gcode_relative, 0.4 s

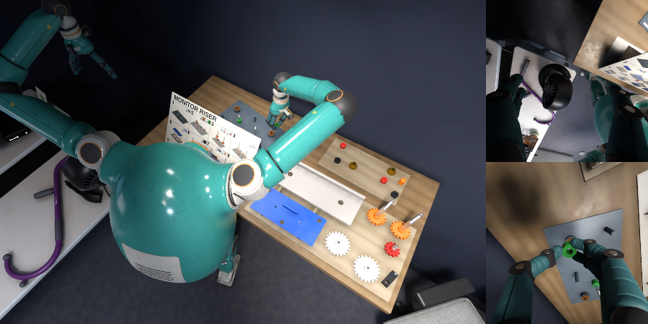R 472 -254 939, 0 1 -100, -75 66 1, 11, tips 0 -14 144, 12 13 145, -12 15 146. L 332 410 1216, -1 -1 -100, 0 -100 1, 126, tips 0 75 145, 12 -74 147, -12 -74 147. Base. Camera -321 -329 1876, 51 16 -84, 24 -97 -3

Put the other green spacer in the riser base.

T1 G91 G1 X6.3 Y81.0 Z-0.7 A0.1 B0.1 C8.0 S0.0
